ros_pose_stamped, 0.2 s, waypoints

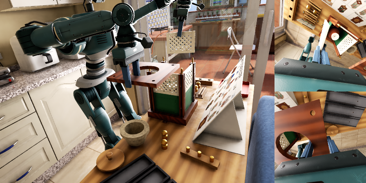R 500 -342 315, 0 0 -100, -1 -100 0, 44. L 502 120 388, -17 -5 -98, 28 -96 0, 5. Base. Camera 826 -792 536, -52 74 -43, 85 52 -12
right_pose: {position: {x: 0.4997, y: -0.3421, z: 0.3147}, orientation: {x: 1.000, y: -0.005, z: -0.001, w: 0.000}}
right_gripper: {position: 0.0440}
left_pose: {position: {x: 0.5024, y: 0.1200, z: 0.3885}, orientation: {x: 0.986, y: 0.139, z: -0.089, w: 0.013}}
left_gripper: {position: 0.0047}
base: {forward: 0.0000, left: 0.0000, turn_left: 0.000}

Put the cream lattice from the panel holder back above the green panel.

right_pose: {position: {x: 0.4995, y: -0.3419, z: 0.3157}, orientation: {x: 1.000, y: -0.003, z: -0.006, w: -0.002}}
right_gripper: {position: 0.0343}
left_pose: {position: {x: 0.5018, y: 0.0787, z: 0.3851}, orientation: {x: 0.996, y: 0.007, z: -0.087, w: 0.000}}
left_gripper: {position: 0.0000}
base: {forward: -0.0002, left: -0.0004, turn_left: 0.000}
